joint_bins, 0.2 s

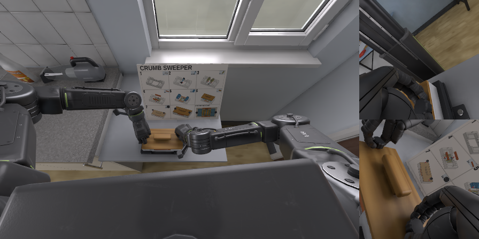R joints 43 39 -94 132 6 -77 72, 324 -30 74, 0 0 -100, 89 45 0, 19, tips 14 23 105, 20 54 106, 6 55 106, -8 36 47, -19 35 42. L joints 81 39 -118 101 114 -70 -116, 341 152 72, 0 -1 -100, 97 23 0, 18, tips 14 -23 104, 20 -53 105, 6 -55 105, -9 -36 47, -18 -35 43. Torso joints 850. Base. Head -5 62. Camera 118 -4 651, 47 -4 -88, -9 -100 0

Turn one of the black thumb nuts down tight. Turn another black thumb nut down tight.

136 134 125 128 138 147 110 63 128 124 129 128 131 128 128 131 128 128 128 128 128 128 128 127 136 130 132 130 138 142 62 130 133 129 128 126 128 128 125 129 128 128 128 128 128 128 128 128 128 128 128 128
